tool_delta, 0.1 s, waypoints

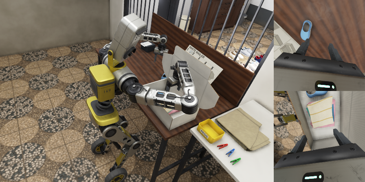R 312 828 1006, -4 100 6, 86 0 51, 90. L 267 881 1460, 0 100 0, -94 0 35, 64. Base. Camera 1824, 5 64 76, 100 -8 0

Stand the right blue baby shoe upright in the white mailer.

R500500500501500500500 L495481508500500514500 B500500500
